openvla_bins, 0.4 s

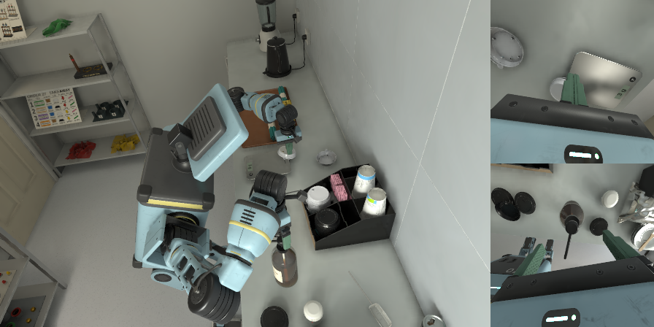R 98 205 1010, 15 71 68, 40 59 -70, 110. L 205 -56 1527, 15 71 69, -97 23 -2, 0. Base. Camera 1165, -15 -71 -69

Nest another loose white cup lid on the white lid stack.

128 128 128 128 128 128 254 128 121 144 125 145 158 123 128 128 128
